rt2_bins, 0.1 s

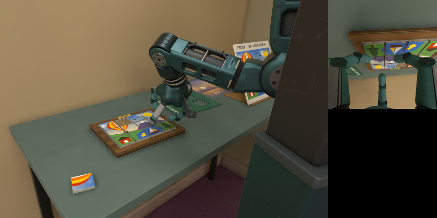R 314 135 51, 44 19 -88, 17 94 29, 52, tips 0 -38 143, 33 19 144, -23 13 135. Base. Camera -304 357 376, 85 -33 -42, -34 -94 4

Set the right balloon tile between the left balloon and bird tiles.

0 122 140 132 141 131 125 159 128 128 128 127 127 127 128 128 128 128 128 128
